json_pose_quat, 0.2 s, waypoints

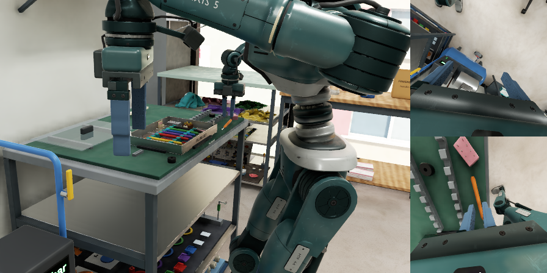R 173 -430 898, -1 0 -100, -97 26 1, 18. L 360 478 1089, 0 0 -100, 0 100 0, 110. Base. Camera 255 996 1251, 0 -95 -30, -100 -2 4
{"right": {"position": [0.173, -0.430, 0.898], "rotation": [0.004, 0.608, -0.794, 0.000], "gripper": 0.018}, "left": {"position": [0.360, 0.478, 1.089], "rotation": [0.000, 0.000, -1.000, 0.000], "gripper": 0.110}, "base": [0.000, 0.000, 0.000]}

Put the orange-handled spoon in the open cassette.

{}
